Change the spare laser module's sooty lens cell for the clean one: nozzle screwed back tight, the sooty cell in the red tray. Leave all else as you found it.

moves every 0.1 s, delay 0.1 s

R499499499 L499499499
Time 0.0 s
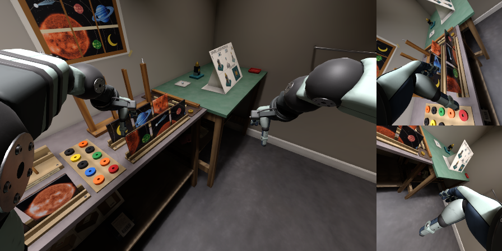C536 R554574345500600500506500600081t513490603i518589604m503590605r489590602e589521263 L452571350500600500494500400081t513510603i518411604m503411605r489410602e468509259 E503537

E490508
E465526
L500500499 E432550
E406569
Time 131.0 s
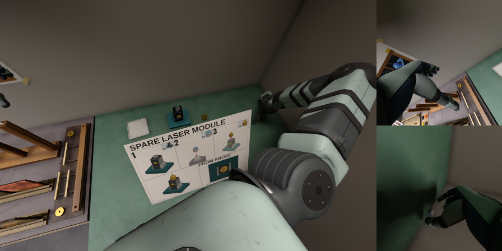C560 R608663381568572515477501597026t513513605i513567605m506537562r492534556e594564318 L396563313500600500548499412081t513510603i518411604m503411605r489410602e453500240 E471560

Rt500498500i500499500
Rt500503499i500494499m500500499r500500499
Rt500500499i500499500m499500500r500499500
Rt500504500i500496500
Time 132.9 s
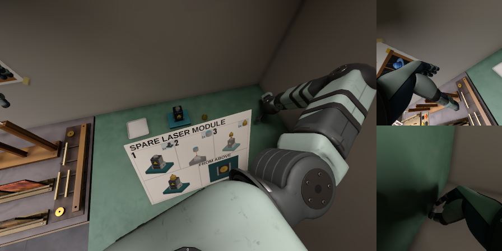C560 R611665382568572517475501597012t513522605i512557606m506536563r492534556e594565318 L396563313500600500548499412081t513510603i518411604m503411605r489410602e453500240 E471560

R504499500
R504499500
Rt498500500
hold
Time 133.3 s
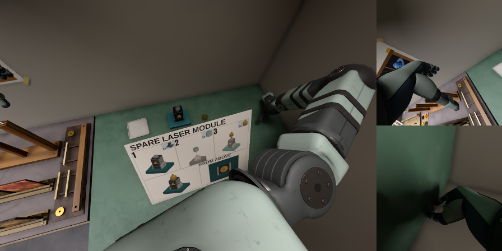C560 R612666383567572517474501597012t514522605i513556606m506536563r492534556e594566319 L396563313500600500548499412081t513510603i518411604m503411605r489410602e453500240 E471560

hold
hold
Rt497500499i500502499
hold
Rt496500500i499502500
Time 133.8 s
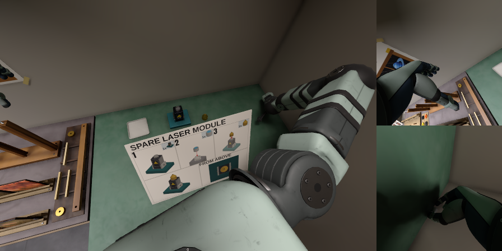C560 R612666383567572517474501597012t514521604i513556605m506536563r492534556e594566319 L396563313500600500548499412081t513510603i518411604m503411605r489410602e453500240 E471560

Rt497501500i500501500
Rt499508499i501494499m500500498r500500498
Rt500514496i502488497m500500497
Rt499515496i501487497r500500497
Rm500500497
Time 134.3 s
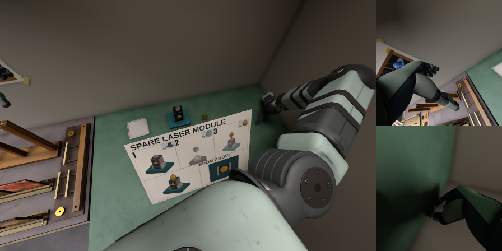C560 R612666383568572517475501597002t516529603i514550603m506536560r492534554e594566319 L396563313500600500548499412081t513510603i518411604m503411605r489410602e453500240 E471560

R500499498t498504499i500496499m500500497r500500498
R498498497t498500500i500500501r500500498
R493497496m500500497r500500498
R489497495t499501500i500499500
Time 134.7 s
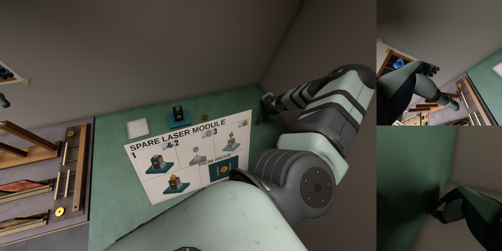C560 R611666382568572517474501597000t514531602i514549604m506536557r492534552e594565318 L396563313500600500548499412081t513510603i518411604m503411605r489410602e453500240 E471560

R484497495t499503500i500497499m500501499r500501498
R482497495t500504500i500496499m500501499
R486497495t499497502i499503502m499500507r500500505e500500500
R494498497t499499502i499502502e502501498
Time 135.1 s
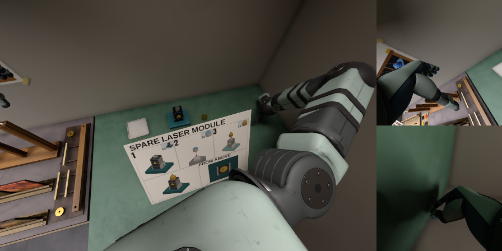C560 R605665381568572517474501597000t513533603i514546603m506537556r492535550e593564319 L396563313500600500548499412081t513510603i518411604m503411605r489410602e453500240 E471560

R499499498t500500502i500500502
Rt500503500i501496500
Rt500505500i501494500
Rt500503499i500497499
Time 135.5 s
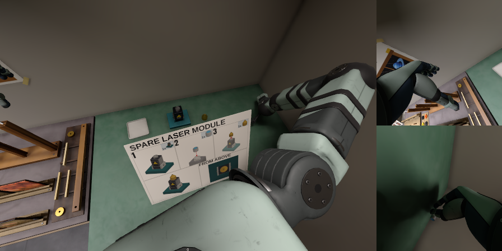C560 R604665380568572517475501597000t513533605i514546606m505537562r492534555e593565319 L396563313500600500548500412081t513510603i518411604m503411605r489410602e453500240 E471560

R499497498500501501500t500503499i500496499m500500499
R495493498499507505500t500497500i500502499
R491489497498515510500t500487500i499515500m501500500
R489487496498520514500t500481500i498522500m500500501
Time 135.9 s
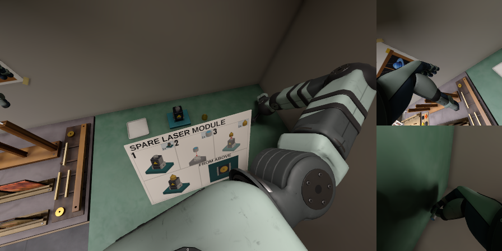C560 R603664380565575511482501598000t512532605i514543605m505537562r492534555e595565316 L396563313500600500548499412081t513510603i518411604m503411605r489410602e453500240 E471560

R490488496498522515500t500483500i499519499
R492490496499524516500
R494491496500525516500
R495492496502524516500
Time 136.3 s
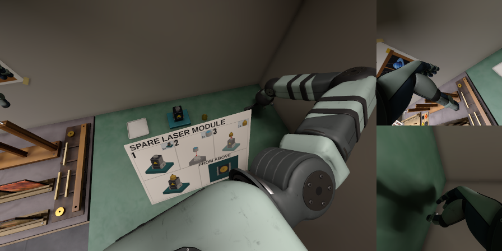C560 R598660378545589491515502599024t512514605i513564605m505537563r492534555e596565316 L396563313500600500548499412081t513510603i518411604m503411605r489410602e453500240 E471560

R495493495503524515500
R495494494505524515500
R495495494506524515500
R496496494508525514500
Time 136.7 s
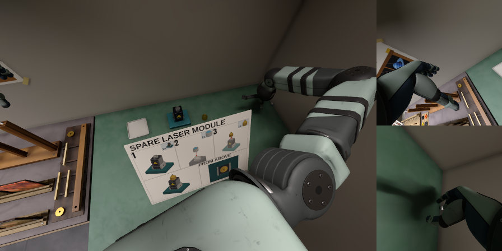C560 R595658376519597485548504588025t512513605i513565605m505537563r492534555e597566315 L396563313500600500548499412081t513510603i518411604m503411605r489410602e453500239 E471560

R496496495509525513500
R496497494510524513500
R496498493511524512500
R496499493513525511500
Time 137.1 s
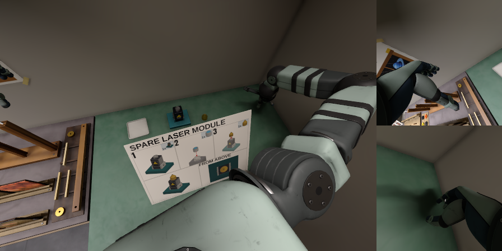C560 R593657374495600496575506565025t512513605i513565605m505537563r492534555e600568311 L396563313500600499548499412081t513510603i518411604m503411605r489410602e453500239 E471560

R496499494513524509500
R497501494513522507500
R498503495511518506500
R499502497507511504500
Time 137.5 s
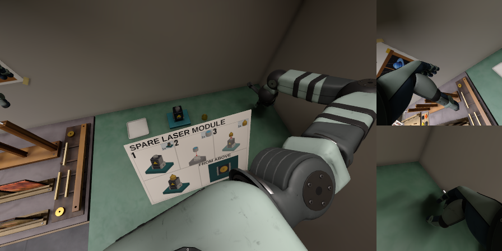C560 R591658373485597518592507538025t512513605i513565605m505537563r492534555e601569310 L396563313500600500548499412081t513510603i518411604m503411605r489410602e453500240 E471560

R499500498
hold
hold
Ri502505500
hold
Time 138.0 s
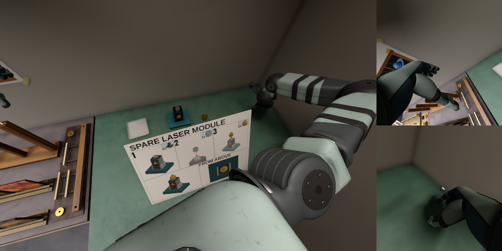C560 R590659373484596523594508532025t512513605i513565605m505537563r492534555e601569310 L396563313500600500548499412081t513510603i518411604m503411605r489410602e453500240 E471560

Ri502505500
Ri502505500
Ri502505500
Ri502505500
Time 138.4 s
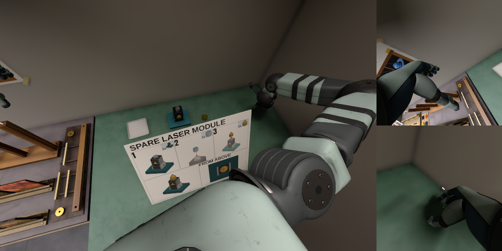C560 R591659373484596523594508532029t512513605i516572605m505537563r492534555e601569310 L396563313500600500548499412081t513510603i518411604m503411605r489410602e453500240 E471560

Ri502505500
Ri502505500
Ri501505499
Ri501505499
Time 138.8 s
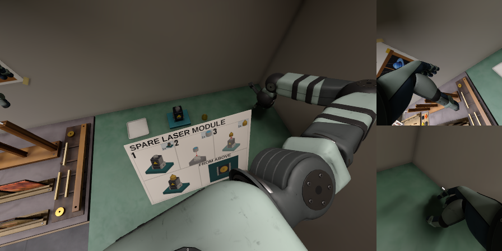C560 R591659373484596523594508532032t512513605i518578605m505537563r492534555e601569310 L396563313500600500548499412081t513510603i518411604m503411605r489410602e453500240 E471560

Ri501505499
Ri501505499
Ri499498501
Ri499505499
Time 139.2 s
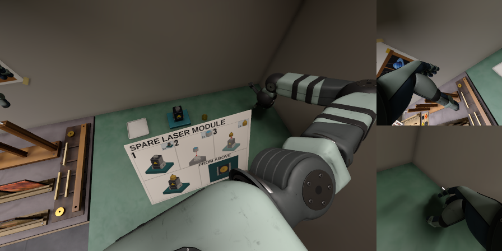C560 R591659373484596523594508532035t513513605i519584604m505537563r492534555e601569310 L396563313500600500548499412081t513510603i518411604m503411605r489410602e453500240 E471560

Ri500505499
hold
Ri501505498
Ri501505498
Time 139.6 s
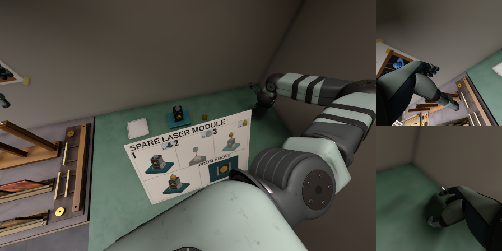C560 R591659373484596523594508532037t513513605i519589603m505537563r492534555e601569310 L396563313500600500548499412081t513510603i518411604m503411605r489410602e453500240 E471560

Ri501505498
Ri500505498
Ri500505498
Ri500505498
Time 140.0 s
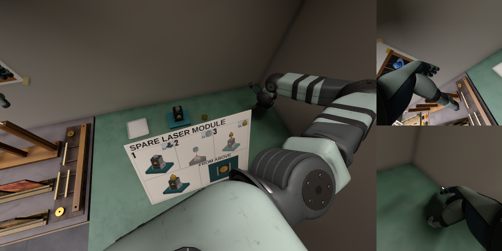C560 R591659373484596523594508532041t513513605i519596600m505537563r492534555e601569310 L396563313500600500548499412081t513510603i518411604m503411605r489410602e453500240 E471560

Ri500505498
Ri501505498
Ri501505497
Ri500505497
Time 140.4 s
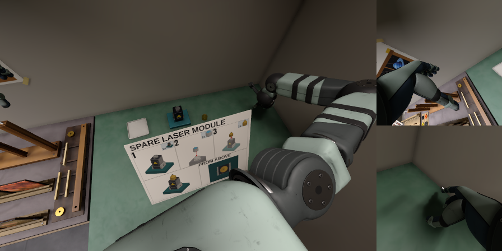C560 R591659373484596523594508532044t512513605i520602598m505537563r492534555e601569310 L396563313500600500548499412081t513510603i518411604m503411605r489410602e453500240 E471560

Ri500504498
Ri500505497
Ri500502498
Ri500502499
Ri500502499
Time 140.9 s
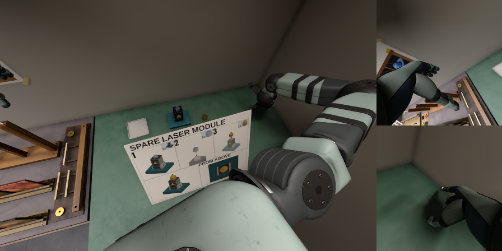C560 R591659373484596523594508532046t512513605i520607594m505537563r492534555e601569310 L396563313500600500548499412081t513510603i518411604m503411605r489410602e453500240 E471560

Ri500504497
Ri500502499
Ri500502499
Ri500502499
hold
Ri500502499
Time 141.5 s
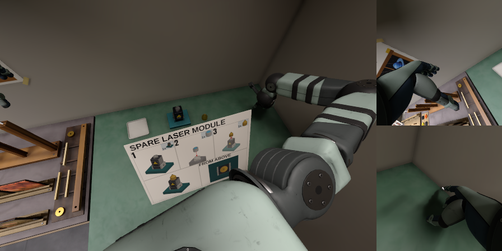C560 R591659373484596523594508532048t512513605i520611591m505537563r492534555e601569310 L396563313500600500548499412081t513510603i518411604m503411605r489410602e453500240 E471560

hold
R501500499
R504506500i501502499
R508512502
R510513502
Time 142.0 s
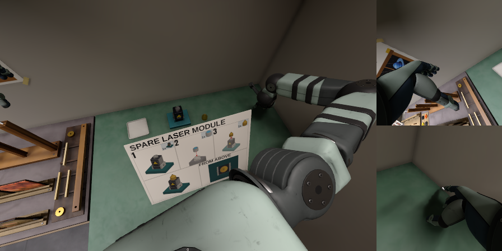C560 R592661373484596523594508532049t512513605i521612591m505537563r492534555e601569311 L396563313500600500548500412081t513510603i518411604m503411605r489410602e453500240 E471560

R510510502i500499501
R508505501
R505502500
Ri500501499
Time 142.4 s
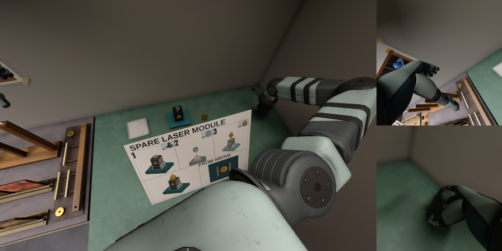C560 R596665375484596523594508532049t512513605i521612591m505537563r492534555e600570312 L396563313500600499548499412081t513510603i518411604m503411605r489410602e453500239 E471560

R501499499
hold
hold
Ri499502498
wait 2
R501499499i500502498
R502499499
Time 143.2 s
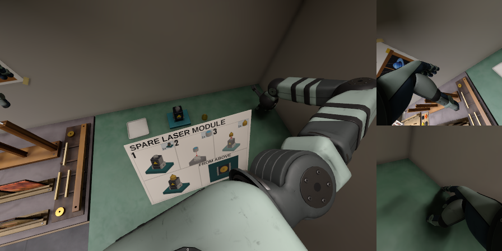C560 R596665375484596523594508532048t512513605i520610592m505537563r492534555e600570312 L396563313500600500548499412081t513510603i518411604m503411605r489410602e453500240 E471560

R502499499i501502499
hold
R501499499i502502499
hold
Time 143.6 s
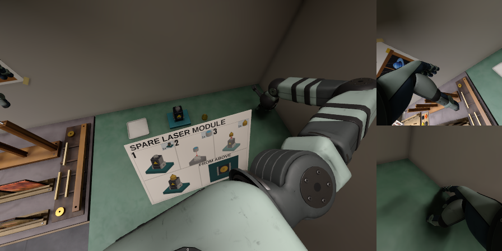C560 R597665375484596523594508532047t513513605i521609594m505537563r492534555e600570312 L396563313500600500548499412081t513510603i518411604m503411605r489410602e453500240 E471560

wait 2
Ri500502499
hold
Ri498502499
hold
Ri497502498
R499500498
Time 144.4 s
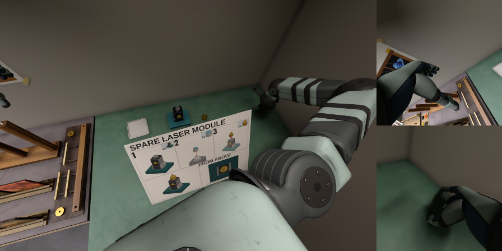C560 R597665375484596523594508532046t513513605i519607594m505537563r492534555e600570311 L396563313500600499548499412081t513510603i518411604m503411605r489410602e453500240 E471560

R498500498i499502499
R498501498i501502499
R499502498i503502499
Ri504502499
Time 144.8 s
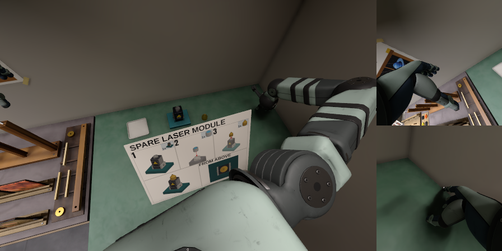C560 R597666375484596523594507532047t513513605i519609593m505537563r492534555e600570312 L396563313500600500548500412081t513510603i518411604m503411605r489410602e453500240 E471560

Ri504502499
hold
Ri501502499
Ri499502498
Ri498502498
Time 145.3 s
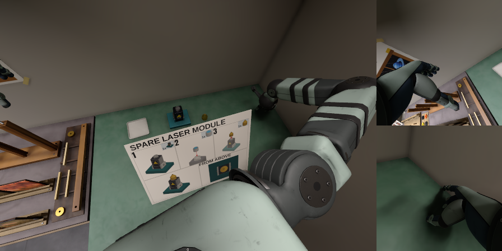C560 R597666375485596523594507532048t512513605i522610592m505537563r492534555e600570313 L396563314500600500548499412081t513510603i518411604m503411605r489410602e453500240 E471560

Ri496502498
R500499499
hold
hold
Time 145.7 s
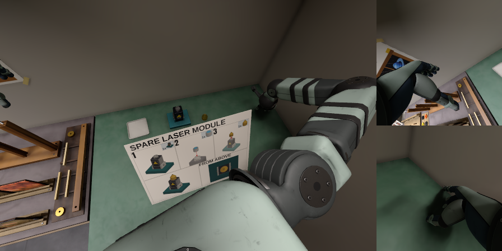C560 R597666375484596523594507533048t512513605i520610592m505537563r492534555e600569312 L396563313500600500548499412081t513510603i518411604m503411605r489410602e453500240 E471560

hold
R499500498499500502500i499502498
R498500498499500504500i500502499
R497500498499500504500i501502499
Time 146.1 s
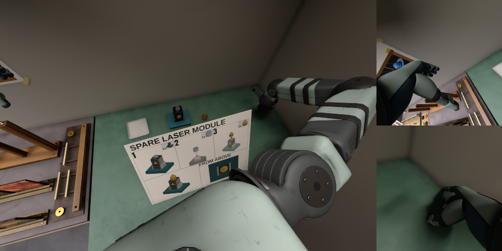C560 R596666375482596523594510533048t512513605i520611591m505537563r492534555e600570312 L396563313500600500548499412081t513510603i518411604m503411605r489410602e453500240 E471560

R496500497498500504500
R495501498498500504500
R495501498499500504500
R493501497499500503500
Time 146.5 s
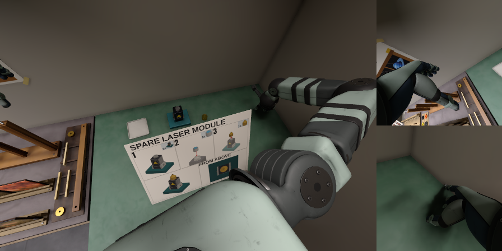C560 R594666375479595521594513532049t512513605i521613589m505537563r492534555e600570312 L396563314500600500548500412081t513510603i518411604m503411605r489410602e453500240 E471560

R492500497499500503500
R489498497
R488497496
R492498496
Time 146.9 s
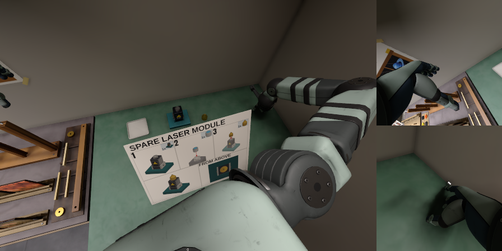C560 R590666373476595520593517532048t512513605i521611591m505537563r492534555e599569312 L396563313500600499548499412081t513510603i518411604m503411605r489410602e453500239 E471560

hold
hold
R500499499
hold
